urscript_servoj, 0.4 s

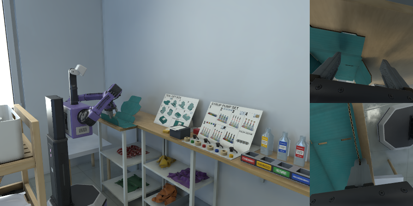R joints 141 23 66 117 -30 -84 13, 373 -24 63, 12 0 -99, -99 0 -12, 2. L joints 107 64 78 94 -25 -90 -37, 522 232 31, 0 -58 -82, 100 0 1, 92. Torso joints 590. Base. Camera -615 -1943 602, 60 77 -19, 79 -62 0
servoj([2.4644, 0.4042, 1.1485, 2.0461, -0.5267, -1.4591, 0.2299]) # right
rq_move(249) # right
servoj([1.8623, 1.1127, 1.3590, 1.6476, -0.4375, -1.5625, -0.6513]) # left
rq_move(4) # left
set_torso([0.590])
set_base([0.000, 0.000, 0.0000])

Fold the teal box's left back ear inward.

servoj([2.4547, 0.3998, 1.1422, 2.0435, -0.5385, -1.4524, 0.2263]) # right
rq_move(255) # right
servoj([1.9110, 1.1190, 1.3437, 1.8113, -0.4865, -1.4765, -0.5437]) # left
rq_move(132) # left
set_base([0.000, 0.000, -0.0001])
